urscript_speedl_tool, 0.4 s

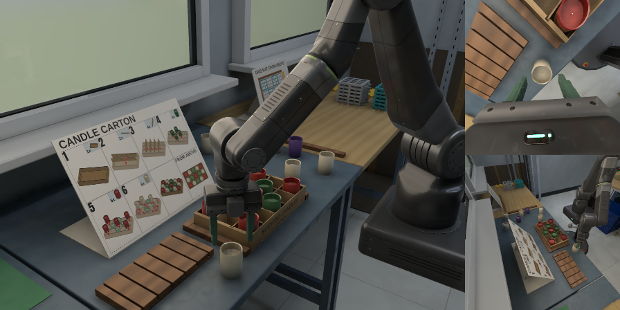R 2 524 728, 0 100 0, 98 0 18, 65. Base. Camera 625, 0 41 91, 100 -1 0

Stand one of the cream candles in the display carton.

speedl(in_tool([0.003, -0.003, 0.059, 0.00, 0.00, 0.00]), a=5)
rq_move(105)
set_base([0.000, 0.000, 0.000])
